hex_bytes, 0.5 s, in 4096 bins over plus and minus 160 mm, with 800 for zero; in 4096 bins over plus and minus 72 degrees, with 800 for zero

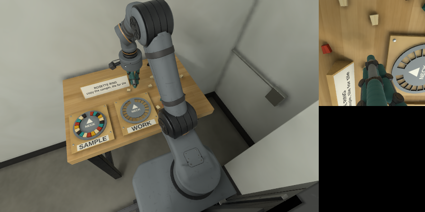R -133 618 568, -4 100 4, 92 5 -40, 17. Base. Head -22 56. Camera 681, 0 83 56, 100 0 0

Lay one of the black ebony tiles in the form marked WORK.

4628667F586B81C9F3E9B800800800800800
